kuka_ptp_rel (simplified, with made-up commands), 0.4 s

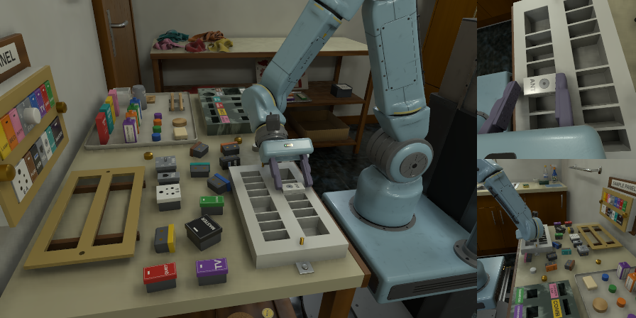R joints 1 15 -10 135 41 79 9, 388 100 46, 0 82 -57, 100 0 0, 51. Torso joints 321. Camera 576 600 388, -17 -86 -48, -98 19 2

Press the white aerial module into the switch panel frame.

PTP_REL {A1 -0.26, A2 -1.29, A3 -0.08, A4 -0.79, A5 -1.09, A6 0.71, A7 2.06}
